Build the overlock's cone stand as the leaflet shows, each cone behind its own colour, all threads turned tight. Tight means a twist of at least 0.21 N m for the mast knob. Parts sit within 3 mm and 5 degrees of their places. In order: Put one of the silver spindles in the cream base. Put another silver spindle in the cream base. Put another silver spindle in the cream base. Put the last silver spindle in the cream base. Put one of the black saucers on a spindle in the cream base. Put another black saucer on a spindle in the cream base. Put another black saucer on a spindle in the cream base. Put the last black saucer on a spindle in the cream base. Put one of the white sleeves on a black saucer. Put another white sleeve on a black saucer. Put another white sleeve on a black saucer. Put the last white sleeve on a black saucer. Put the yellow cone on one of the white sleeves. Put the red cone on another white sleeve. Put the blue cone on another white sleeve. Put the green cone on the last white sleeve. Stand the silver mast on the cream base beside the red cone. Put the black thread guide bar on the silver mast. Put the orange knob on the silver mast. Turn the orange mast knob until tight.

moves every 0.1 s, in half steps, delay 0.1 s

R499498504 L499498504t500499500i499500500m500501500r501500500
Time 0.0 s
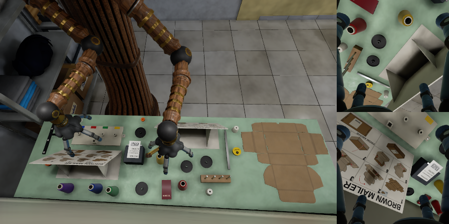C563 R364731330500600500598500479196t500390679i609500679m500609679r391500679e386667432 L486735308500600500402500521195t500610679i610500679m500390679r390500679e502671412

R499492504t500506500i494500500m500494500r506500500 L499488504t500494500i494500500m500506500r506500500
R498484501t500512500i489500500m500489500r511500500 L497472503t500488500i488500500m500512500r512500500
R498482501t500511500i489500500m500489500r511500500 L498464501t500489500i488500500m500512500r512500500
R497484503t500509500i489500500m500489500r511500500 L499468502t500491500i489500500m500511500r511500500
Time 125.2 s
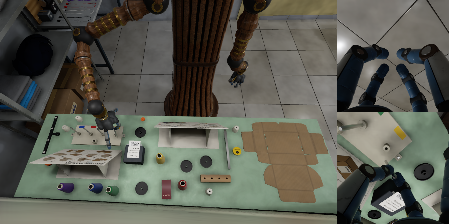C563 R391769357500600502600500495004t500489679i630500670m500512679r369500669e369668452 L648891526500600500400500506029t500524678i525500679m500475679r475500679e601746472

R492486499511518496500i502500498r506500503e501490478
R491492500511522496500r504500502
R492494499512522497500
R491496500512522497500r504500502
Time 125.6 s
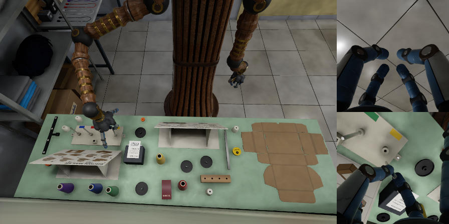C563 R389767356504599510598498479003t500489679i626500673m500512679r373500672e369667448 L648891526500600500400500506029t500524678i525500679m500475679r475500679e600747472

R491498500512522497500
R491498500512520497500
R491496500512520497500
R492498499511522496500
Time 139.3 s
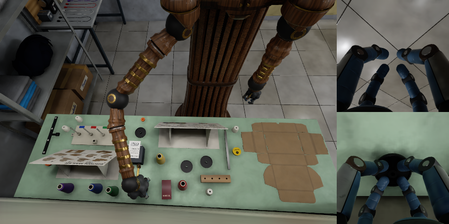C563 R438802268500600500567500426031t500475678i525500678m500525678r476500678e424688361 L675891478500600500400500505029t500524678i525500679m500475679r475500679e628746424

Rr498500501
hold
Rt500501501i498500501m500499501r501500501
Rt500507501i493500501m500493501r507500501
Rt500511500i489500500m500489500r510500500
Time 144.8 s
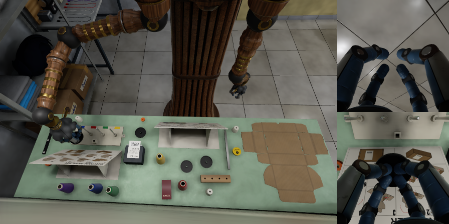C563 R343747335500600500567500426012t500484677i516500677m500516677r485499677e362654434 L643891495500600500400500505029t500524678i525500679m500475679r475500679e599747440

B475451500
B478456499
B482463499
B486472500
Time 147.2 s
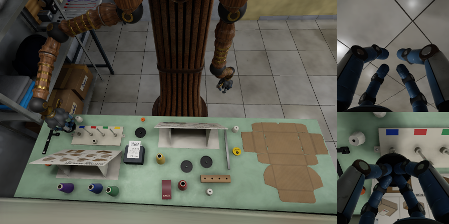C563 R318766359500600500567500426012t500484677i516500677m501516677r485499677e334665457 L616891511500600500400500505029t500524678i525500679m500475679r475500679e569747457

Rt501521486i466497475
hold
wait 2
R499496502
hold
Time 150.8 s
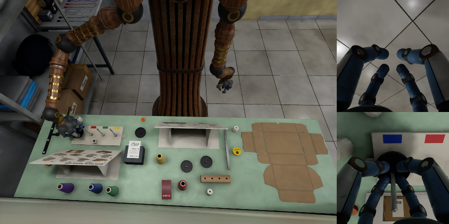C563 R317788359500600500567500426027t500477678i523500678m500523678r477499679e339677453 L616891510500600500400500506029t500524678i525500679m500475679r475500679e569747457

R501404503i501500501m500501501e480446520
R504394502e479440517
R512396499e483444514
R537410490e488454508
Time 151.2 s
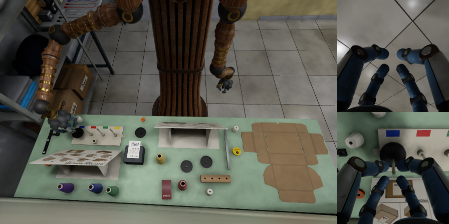C563 R318769359499600500567500426029t500476678i524500679m500524679r476500679e335667457 L616891511500600500400500505029t500524678i525500679m500475679r475500679e569747457

R565430482
R587462475
R599488469
R603500469e503510464
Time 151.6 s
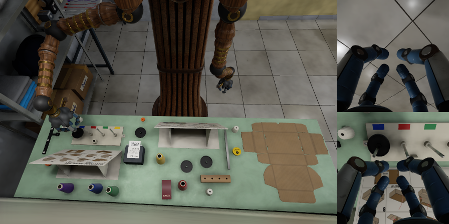C563 R333757355499600500567500426029t500476678i524500679m500524679r476500679e333661457 L617891511500600500400500505029t500524678i525500679m500475679r475500679e569747457

R605504470e502508460
R604504472e506514457
R602502471e509520456
R602502471e509516449
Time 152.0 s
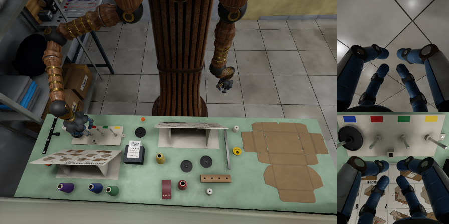C563 R358758347500600500567500426029t500476678i524500679m500524679r476500679e335664446 L617891511500600500400500506029t500524678i525500679m500475679r475500679e569746457

R604504472
R602504471
R602504471
R602502473e521522437
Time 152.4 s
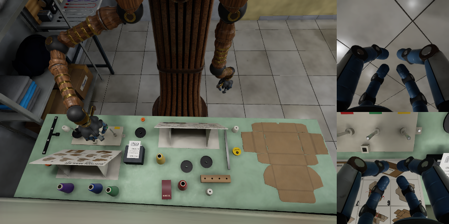C563 R381760340500600500567500426029t500476678i524500679m500524679r476500679e338669433 L616891510500600500400500505029t500524678i525500679m500475679r475500679e569747457

R604502472e523518434
R604502472e528520431
R602502471e533522429
R602504471e536520428
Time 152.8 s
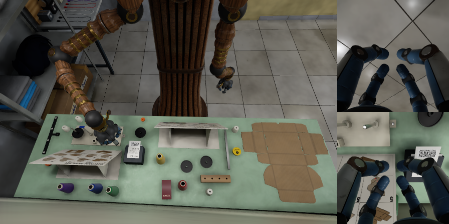C563 R401760334500600500567500426029t500476678i524500679m500524679r476500679e343672421 L616891511500600500400500505029t500524678i525500679m500475679r475500679e568747457

R602504473e540520428
R602502473e545520428
R602504471e549520428
R602504471e556520426
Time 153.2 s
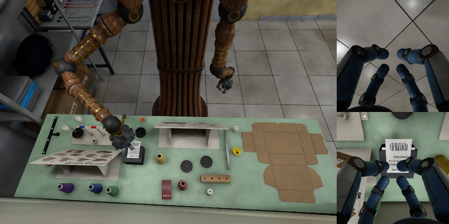C563 R426762327500600501567501426029t500476678i524500679m500524679r476500679e355678401 L617891510500600500400500505029t500524678i525500679m500475679r475500679e568747457

R602502471e559518430
R602502473e563516432
R602504473e567514433
R602504473e570512435
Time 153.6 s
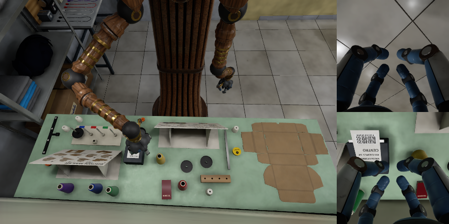C563 R449763320500600501567501426029t500476678i524500679m500524679r476500679e369681385 L617891511500600500400500505029t500524678i525500679m500475679r475500679e569746457

R602504473e573512438
R602506473e576510442
R600508472e581508446
R600508472e583508449
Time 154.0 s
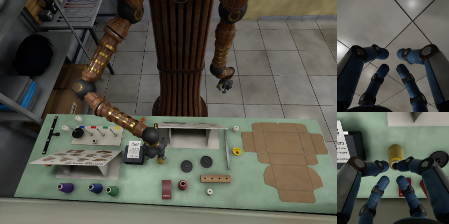C563 R471765313500600501567501426029t500476678i524500679m500524679r476500679e386683371 L617891510500600500400500505029t500524678i525500679m500475679r475500679e569746457

R600510472e586506453
R600512472e589504456
R600510472e592502460
R595510474e590500465
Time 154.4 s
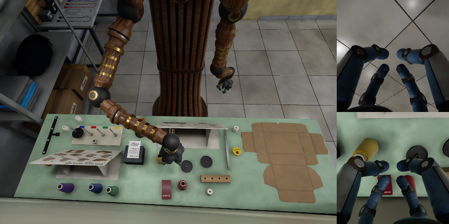C563 R494767307500600501567501426029t500476678i524500679m500524679r476500679e407684361 L617891510500600500400500505029t500524678i525500679m500475679r475500679e569747457

R585508476
R563506482
R540504489
R518500495
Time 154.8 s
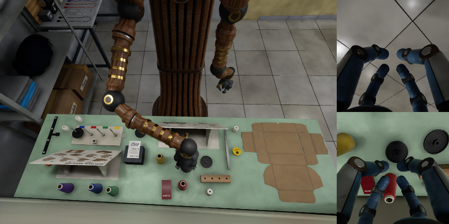C563 R509769302499600501567501426029t500476678i524500679m500524679r476500679e422684357 L617891510500600500400500506029t500524678i525500679m500475679r475500679e569747457

hold
hold
hold
hold
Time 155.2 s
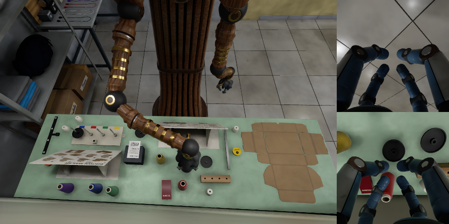C563 R510769302500600500567500426029t500476678i524500679m500524679r476500679e422684357 L617891511500600500400500505029t500524678i525500679m500475679r475500679e569747457

hold
R497500503
R495500502
hold
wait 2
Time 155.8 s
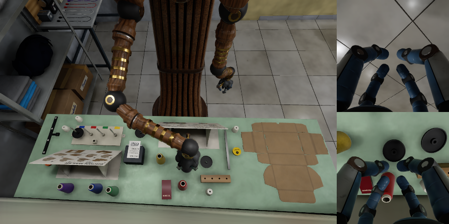C563 R509770302500600500567500426029t500476678i524500679m500524679r476500679e422684357 L617891510500600500400500505029t500524678i525500679m500475679r475500679e569747457

R499520502t500498500i501500500m500502500r498500500
R499546502
R502570501e523524508
R502584501i501500500e528528510
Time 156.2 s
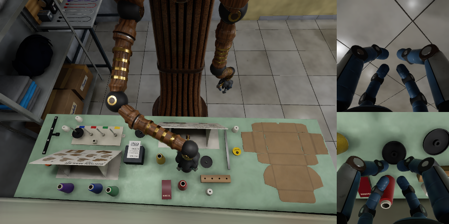C563 R510777302500600500567500426032t500474679i525500679m500525679r474500679e423686358 L617891510500600500400500505029t500524678i525500679m500475679r475500679e569747457

R502580501e527530512
R502568501
R499558502
R498550504
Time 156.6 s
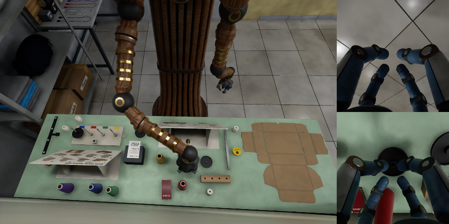C563 R510794301500600501567501426032t500474678i526500679m500526679r474500679e429692360 L617891510500600500400500505029t500524678i525500679m500475679r475500679e569747457

R497540501
R497532501
R498518504
R498504504
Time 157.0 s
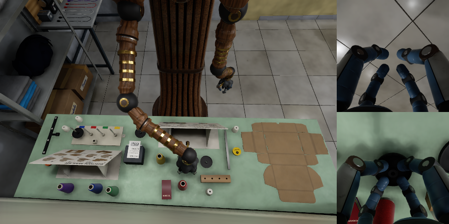C563 R510802301500600500567500426031t500474678i525500679m500525678r475500678e433696362 L617891510500600500400500505029t500524678i525500679m500475679r475500679e569747457

hold
Rt500500501
Rt500502501i498500501m500498501r502500501
Rt500507500i492500500m500492500r507500500
Rt500507500i494500500m500494500r506500500
Rt500510495i486500493m500486493r514500493
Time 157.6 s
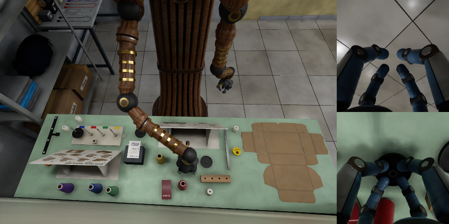C563 R510802301500600500567500426023t500478679i521500679m500521679r478500679e433697362 L617891511500600500400500505029t500524678i525500679m500475679r475500679e569747457

Rt500518490i474500484m500474484r526500484
Rt500523485i467500477m500467477r532500477
R497496501t500520487i470500479m500469479r530499480
R499476502e492486492
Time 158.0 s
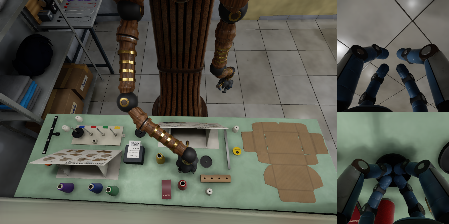C563 R510803301500600500567500426012t500484676i515501676m499516676r484500676e433697362 L617891510500600500400500505029t500524678i525500679m500475679r475500679e569747457

R499448502r530501480e481476487
R495420502i472498481m503471480e470470484
R487404505e461466485
R465406511e442468492
